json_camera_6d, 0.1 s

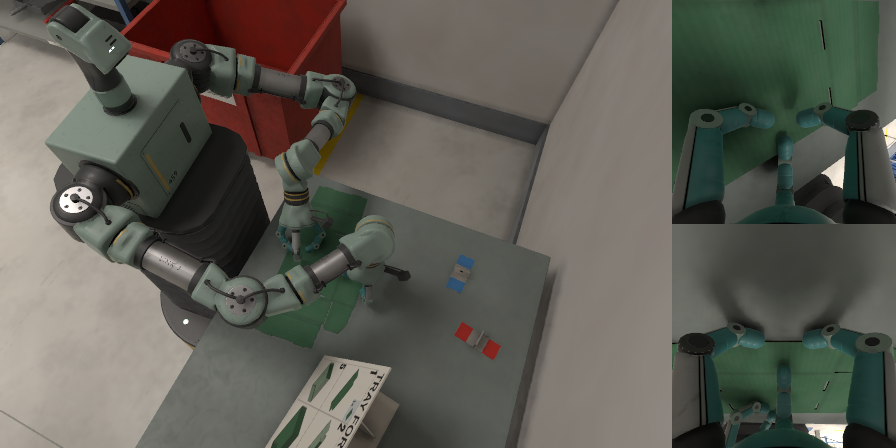R 59 140 1087, -7 46 88, -76 55 -35, 46, tips 0 -32 133, 27 15 133, -27 15 132. L -91 77 1121, 2 89 46, -6 46 -89, 28, tips 0 23 133, 19 -9 131, -19 -9 131. Base. Camera 1867, -4 -50 -87
{"right": {"position": [0.059, 0.140, 1.087], "rotation": [0.649, 0.694, -0.311, -0.757, 0.550, -0.352], "gripper": 0.046, "thumb": [0.000, -0.032, 0.133], "index": [0.027, 0.015, 0.133], "middle": [-0.027, 0.015, 0.132]}, "left": {"position": [-0.091, 0.077, 1.121], "rotation": [0.998, 0.012, -0.062, -0.061, 0.458, -0.887], "gripper": 0.028, "thumb": [0.000, 0.023, 0.133], "index": [0.019, -0.009, 0.131], "middle": [-0.019, -0.009, 0.131]}, "base": [0.000, 0.000, 0.000]}

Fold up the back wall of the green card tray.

{"right": {"position": [0.056, 0.138, 1.088], "rotation": [0.632, 0.748, -0.204, -0.747, 0.519, -0.415], "gripper": 0.046, "thumb": [0.000, -0.031, 0.133], "index": [0.027, 0.016, 0.133], "middle": [-0.027, 0.016, 0.133]}, "left": {"position": [-0.091, 0.085, 1.132], "rotation": [0.998, 0.021, -0.052, -0.055, 0.458, -0.887], "gripper": 0.039, "thumb": [0.000, 0.023, 0.133], "index": [0.022, -0.019, 0.136], "middle": [-0.022, -0.019, 0.137]}, "base": [0.000, 0.000, 0.000]}
